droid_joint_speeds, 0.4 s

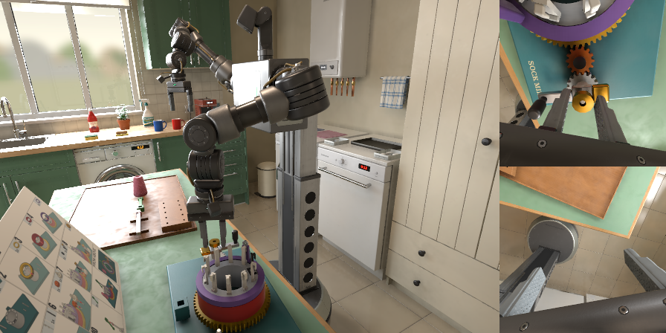R joints -37 146 61 137 -61 32 160, 371 -228 347, 0 0 -100, 50 -87 0, 110. L joints 90 62 -109 93 -72 -1 7, 476 489 79, -1 0 -100, 91 -42 0, 34. Torso joints 843. Base. Camera 653 1111 482, -40 -87 -31, -90 43 -4

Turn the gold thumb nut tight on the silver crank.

[-0.03, 0.00, -0.01, 0.01, 0.01, -0.04, 0.01, 0.00, -0.16, 0.02, 0.21, -0.02, -0.06, -0.08, 2.07, 0.69, 0.012, 0.000, 0.000, 0.000]
